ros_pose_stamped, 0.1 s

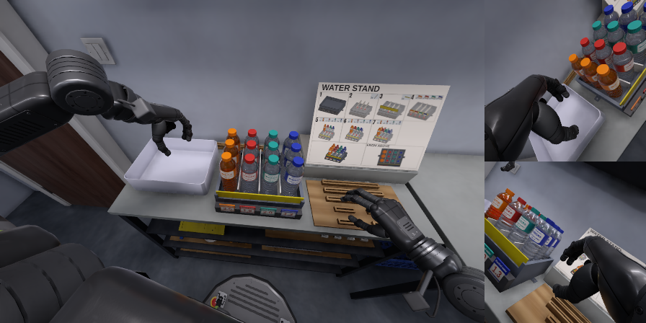R 387 -182 156, 52 48 -71, 52 48 71, 45, tips 15 17 124, 24 77 125, 6 77 125, -10 40 66, -21 39 60. L 357 309 287, 0 0 -100, -98 19 0, 55, tips 15 -12 124, 24 -82 125, 6 -82 125, -10 -40 66, -21 -39 60. Base. Head 19 45. Camera 92 26 587, 63 23 -74, 32 -95 -2
right_pose: {position: {x: 0.3866, y: -0.1823, z: 0.1557}, orientation: {x: 0.370, y: 0.846, z: 0.352, w: 0.151}}
right_gripper: {position: 0.0449}
right_thumb: {thumb_x: 0.0145, thumb_y: 0.0170, thumb_z: 0.1244}
right_index: {index_x: 0.0237, index_y: 0.0769, index_z: 0.1253}
right_middle: {middle_x: 0.0063, middle_y: 0.0769, middle_z: 0.1251}
right_ring: {ring_x: -0.0098, ring_y: 0.0403, ring_z: 0.0662}
right_little: {little_x: -0.0209, little_y: 0.0395, little_z: 0.0596}
left_pose: {position: {x: 0.3571, y: 0.3091, z: 0.2875}, orientation: {x: 0.637, y: -0.771, z: -0.001, w: 0.001}}
left_gripper: {position: 0.0547}
left_thumb: {thumb_x: 0.0146, thumb_y: -0.0121, thumb_z: 0.1239}
left_index: {index_x: 0.0235, index_y: -0.0817, index_z: 0.1252}
left_middle: {middle_x: 0.0064, middle_y: -0.0820, middle_z: 0.1249}
left_ring: {ring_x: -0.0099, ring_y: -0.0405, ring_z: 0.0660}
left_little: {little_x: -0.0210, little_y: -0.0394, little_z: 0.0596}
base: {forward: 0.0000, left: 0.0000, turn_left: 0.000}
head: {pan: 0.326, tilt: 0.783}

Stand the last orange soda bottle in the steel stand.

finished: true
